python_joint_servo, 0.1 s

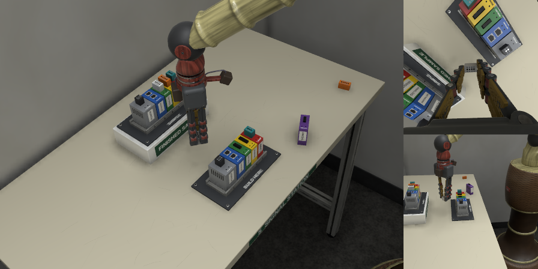R joints -18 40 20 64 0 54 -23, 729 228 999, 2 0 -100, -65 76 -1, 28. Torso joints 305. Camera 245 895 1842, 40 -57 -72, -86 -50 -8
arm.servo_j([-0.316, 0.700, 0.353, 1.120, -0.004, 0.946, -0.395])
arm.gripper.move(0.028)
torso.move(0.305)

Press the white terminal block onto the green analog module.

arm.servo_j([-0.313, 0.586, 0.397, 1.240, 0.000, 0.909, -0.718])
arm.gripper.move(0.020)
